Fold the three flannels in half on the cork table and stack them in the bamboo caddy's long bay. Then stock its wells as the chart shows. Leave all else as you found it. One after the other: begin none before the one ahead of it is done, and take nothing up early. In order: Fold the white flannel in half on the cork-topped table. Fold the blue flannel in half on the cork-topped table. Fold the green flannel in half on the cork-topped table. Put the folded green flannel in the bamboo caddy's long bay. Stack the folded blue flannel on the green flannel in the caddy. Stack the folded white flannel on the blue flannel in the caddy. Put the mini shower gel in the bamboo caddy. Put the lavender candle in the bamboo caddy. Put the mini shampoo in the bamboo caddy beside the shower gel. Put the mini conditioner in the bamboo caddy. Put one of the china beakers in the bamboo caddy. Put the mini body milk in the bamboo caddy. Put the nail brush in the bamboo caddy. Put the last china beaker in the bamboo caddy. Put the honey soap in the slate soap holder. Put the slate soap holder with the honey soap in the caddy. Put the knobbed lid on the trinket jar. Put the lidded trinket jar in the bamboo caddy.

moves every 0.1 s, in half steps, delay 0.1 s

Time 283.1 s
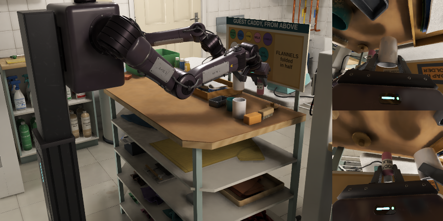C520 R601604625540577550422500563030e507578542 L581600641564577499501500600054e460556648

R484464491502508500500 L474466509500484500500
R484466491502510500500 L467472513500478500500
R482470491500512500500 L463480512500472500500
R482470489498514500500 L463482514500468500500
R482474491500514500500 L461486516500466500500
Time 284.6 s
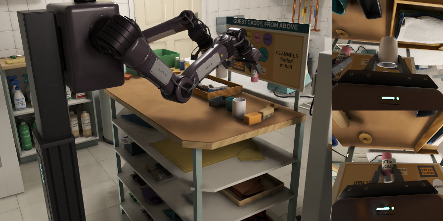C520 R594591622548577542434500575030e506581540 L563589649556577531451500587054e455559652

B500503500
B500509500
B500517500
B500523500
B501529500
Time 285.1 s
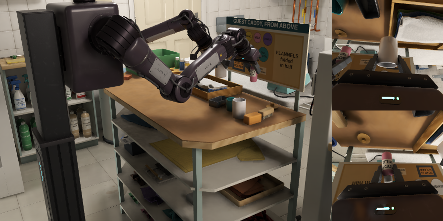C520 R592591625548577543434499575030e503581545 L561589653556577532451499587054e452559657

B501535500
L498498500 B501541499
B500546499
B501550500
B501553500
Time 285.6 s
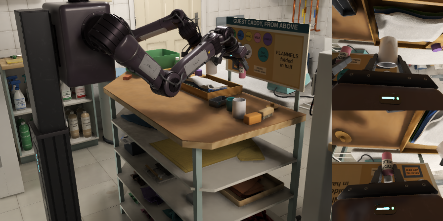C520 R581591644548577542434500575030e492581565 L550590672556577531452500587054e441559678

B501557499
B501560499
B501563500
B501564500
B501565500
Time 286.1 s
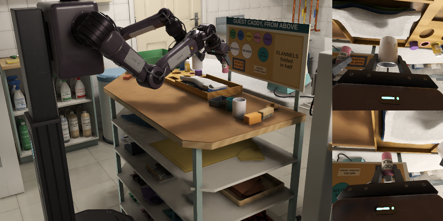C520 R565591673548577542434500575030e475581595 L534589701556577531452500588054e425559707

B501565500
B501565499
B501563499
B501562500
B501559500
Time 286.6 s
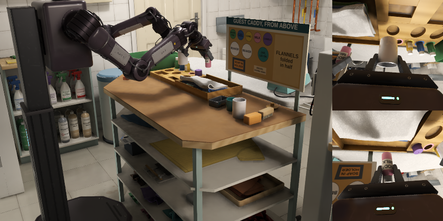C520 R548591704548577542434500576030e458581626 L517590732556577531452500588054e408559738

B501556499
B500553499
B500548500
B501543500
B501538500
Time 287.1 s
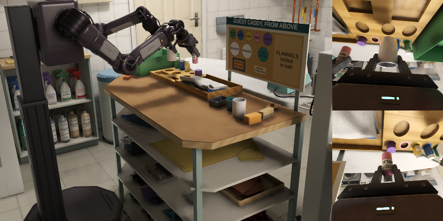C520 R534591730548577542435500576030e445581650 L503590758556577531452500588054e395559763

B501533499
B500527499
B500520500
B500513500
B500507500
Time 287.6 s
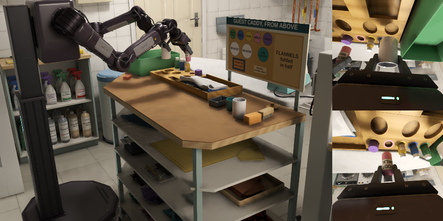C520 R527591743548577542435500576030e439581661 L496590770556577531452500588054e389559773

hold
hold
hold
hold
hold
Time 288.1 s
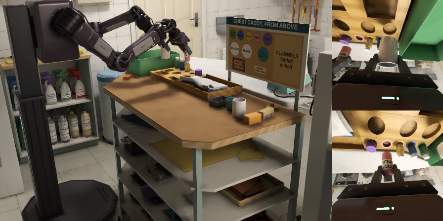C520 R527591743548577542435500576030e438581662 L496589771556577531452500588054e388559775

hold
hold
hold
R502504500 L500502498500498500500
R506510504 L502510500500496500500
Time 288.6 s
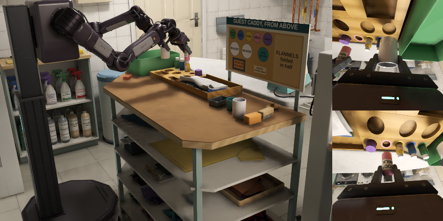C520 R526591744548577542435500576030e438581663 L496589772556577531452500588054e388559775

R512522511500502500500 L506520504500494500500
R519532515 L510530506500492500500
R523538517500502500500 L512536507502490498500
R521540517 L512538507502490498500
R513534513500502498500 L508532502500494500500
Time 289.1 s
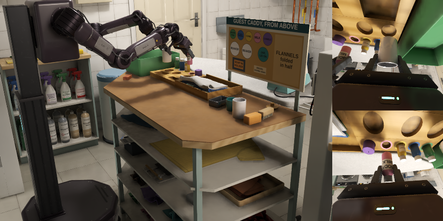C520 R532600748549577541436500577030e440577665 L499598774554576535446500584054e389561773

R508526506 L504526500500496500500
R502520502 L500522498
R500518500 L500518498
R498518498 L500514500
R498514498 L498514500
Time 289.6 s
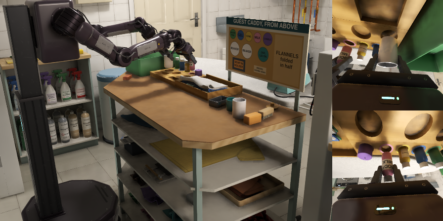C520 R534607750550577540436501577030e441576666 L500605774553576537443500582054e389562773

R498510496 L498508498
R498504496 L498504498
hold
hold
hold
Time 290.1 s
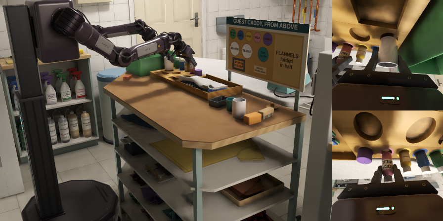C520 R534609750550577540436500577030e441577666 L500607775553576537443500582054e388563773

hold
R498498498 L496500498
R498500498
R496502498 L498502496
R496504496 L498504496
R498504496 L498506498
R498506496 L498506498
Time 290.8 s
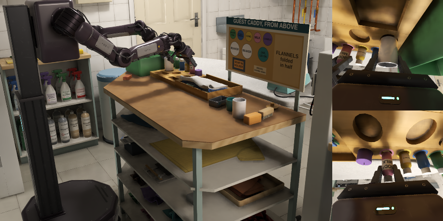C520 R534611750550577540436500577030e440577666 L500609775553576537443500582054e388563773

R498506498 L498506498
R498506498 L498506498
R498504498 L498504498
R496502496
R496500496 L496500498
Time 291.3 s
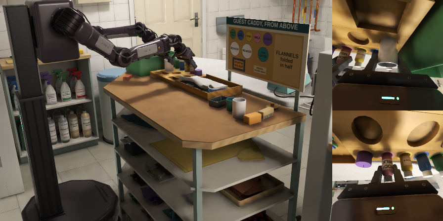C520 R534613750550577540436500577030e440577665 L501611775553576537443500582054e388564772

hold
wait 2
R498498498
R498500498 L498498496
R498502498 L498502496
R498502496 L498504498
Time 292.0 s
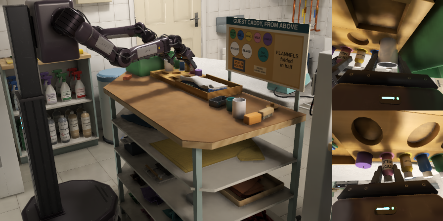C520 R534613750550577540436501577030e440577666 L500611775553576537443500582054e388564773

R496504496 L498504498
R496506496 L498504498
R498504498 L498504498
R498502498 L498502498
L498500498
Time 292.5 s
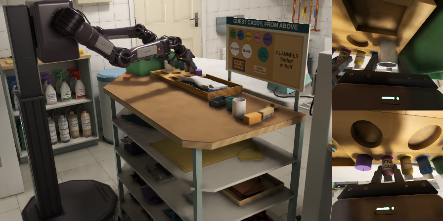C520 R534615750550577540436501577030e440577665 L500613775553576537443500582054e388564772

R496500496
hold
hold
L498498498
hold
hold
R498500496
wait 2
R498500496500500500508 L498498498500500500509
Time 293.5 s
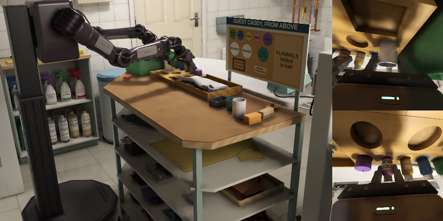C520 R534616750550577541436500577030e440577665 L500614775553576537443500582054e387564772

hold
hold
hold
hold
hold
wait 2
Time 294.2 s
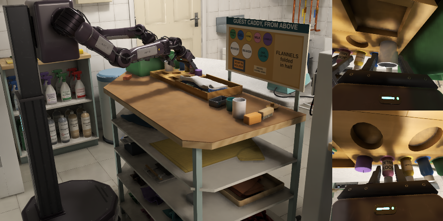C520 R534616750550577541436500577038e440577665 L501614775553576537443500582063e387564772

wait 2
R498496496
R496494496 L496494496
R494490494 L492490494
R490484492 L490484494
R488478489 L488478491
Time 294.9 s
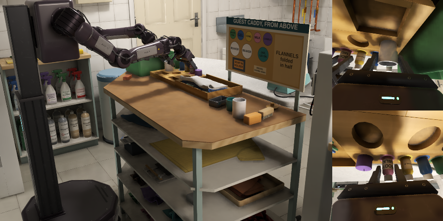C520 R534615750550577541436500577038e440578665 L500612774553576537443500582063e387564773

R487472487 L486474489e502492504
R485466485 L482468489
R483464485 L481462487
R483462481500500502500 L481462483500502500500
R483464475498500504500 L483464477500506500500
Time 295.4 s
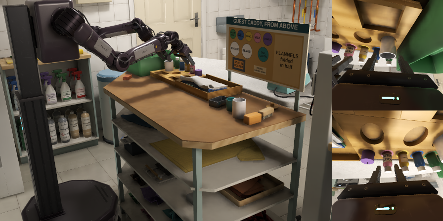C520 R530606747549577541436500577038e438581663 L496604772553576537444500583063e386564774

R485470467494500508503 L485468469500510500503
R486480459489500512500 L488478457500518500500
R488488453487498515505 L492488450500524502504
R490494448485498519500 L496492446500530500500
R492496444483500521508 L499494442500532500506
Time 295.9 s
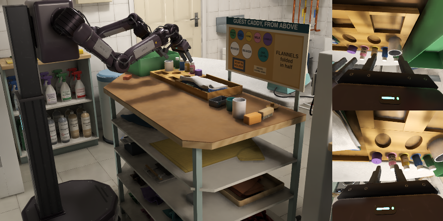C520 R526601736541585534436500577038e438583661 L493598761558576527458500591064e385565774

R492498444481498521500 L497496442500532500500
R494500456485498515500 L496496454500526500500
R495498478494500508500 L497498478
hold
Re512492497
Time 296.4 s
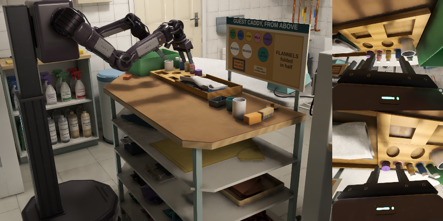C520 R525601726528593524435500576046e442580660 L493598751563576515477500597069e384566775

hold
Re514488497
L498498498500500500503
R497498486498500504503 L497498484500510500500
R493498472492500510500 L496498462500522500500
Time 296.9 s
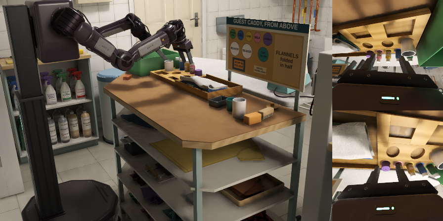C520 R525601725527593523435500576046e443579659 L493598750563576513480500598069e384566775

R495496472492498510500e516480505 L496496462500522500500e502494502
Re518480505 L497496478
R498500494
R498498496498500502500 L497498488500506500504
R496498490498500504500 L496496466500520500500
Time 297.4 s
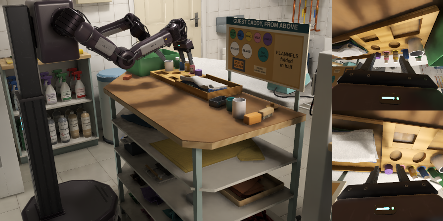C520 R525601722523595520435500576049e445577660 L492598744564577506490500600071e384565775

R494498490498500504500 L494496448500530500500
R494498492 L495496440500532500500
L494496444500530500504
L494496452500528500500
L496496462500522500500
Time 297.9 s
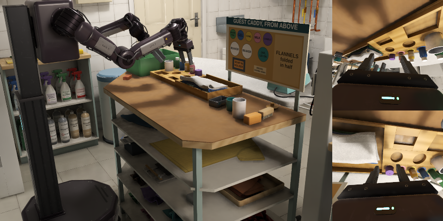C520 R524601720521596518435500576049e445577661 L491597730563577488520500598077e385565774

L497498474500514500500
L497498484500508500500
hold
hold
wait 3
R498498500
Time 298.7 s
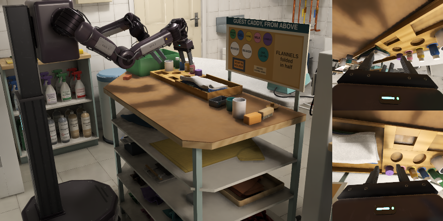C520 R524601720521596518435500576049e445577661 L491597726562577483527500596077e386565773

hold
R498498500
hold
L498498500
hold
B500497500
B500491500
B499485500
B499478500
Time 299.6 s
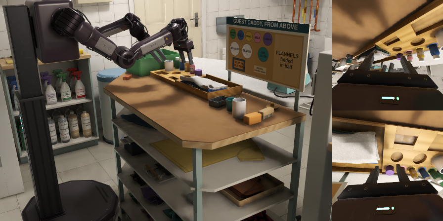C520 R525601719521596518435500576049e447576658 L492597725562577483526500596077e387565770

B499471501
B499465501
L500500496 B498461501
B498456500
B498451501
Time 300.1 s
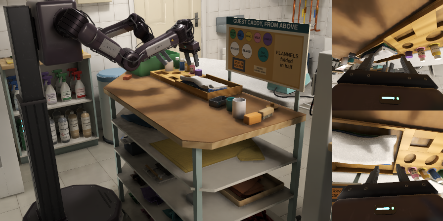C520 R532601705521596518435500576049e454576645 L499597710562577483526500596077e394565757

B498446501
B498442501
B497439501
B497437501
B497435501
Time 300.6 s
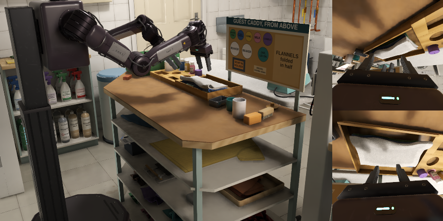C520 R548601675520596518434500575049e471576612 L514597681562577484526500597077e410565724

B498433501
B498432501
B497432501
B497433500
B497434500
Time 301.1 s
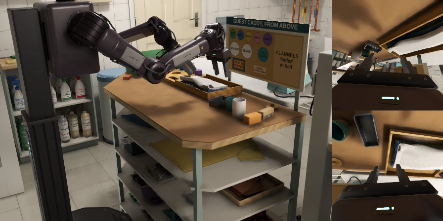C520 R563601646520596518434500575049e485576585 L530597651562577484525500597077e424565697

B497436501
B497438502
B498441501
B498445501
B498450501
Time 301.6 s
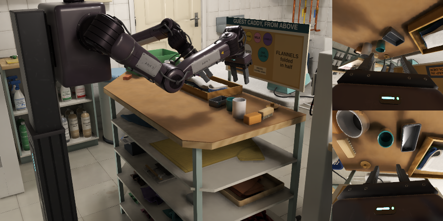C520 R580601612520596519434499575049e504576549 L547597618562577484525500597077e443565661

B498454501
B498459500
B499464500
B499470500
B499476501
